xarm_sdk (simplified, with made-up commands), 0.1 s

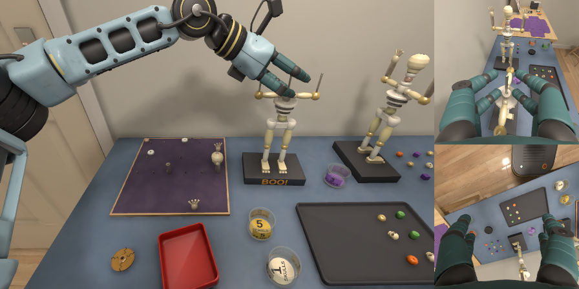R 381 -281 298, 0 0 -100, 0 100 0, 112, tips 19 -66 131, 19 66 131, -19 66 131, -19 -66 131. L 567 28 249, 39 -76 -51, -89 -46 1, 26, tips 19 21 131, 19 -21 131, -19 -17 129, -19 17 130. Base. Head 20 37. Camera 135 29 401, 75 27 -61, 34 -94 0
right.set_servo_cartesian([380.9, -280.6, 298.1, 180.0, -0.1, 180.0])
right.set_gripper_position(850)
right.move_thumb(18.6, -65.9, 131.1)
right.move_index(18.6, 65.7, 131.2)
right.move_middle(-18.6, 65.7, 131.2)
right.move_ring(-18.6, -65.7, 131.2)
left.set_servo_cartesian([566.9, 27.6, 248.9, 179.2, -59.0, -61.8])
left.set_gripper_position(198)
left.move_thumb(18.6, 21.1, 131.2)
left.move_index(18.6, -21.2, 131.2)
left.move_middle(-18.6, -17.0, 129.3)
left.move_ring(-18.6, 17.4, 129.5)
base.move(0.0, 0.0, 0.0)
head.move(19.8, 37.2)

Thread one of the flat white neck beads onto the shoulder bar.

right.set_servo_cartesian([381.0, -280.9, 298.0, 180.0, -0.1, 180.0])
left.set_servo_cartesian([561.8, 38.8, 294.3, 179.3, -59.0, -61.8])
left.set_gripper_position(196)
left.move_thumb(18.6, 20.7, 131.1)
left.move_index(18.6, -20.8, 131.1)
left.move_middle(-18.6, -21.0, 131.3)
left.move_ring(-18.6, 21.4, 131.5)
base.move(0.0, -0.1, 0.0)
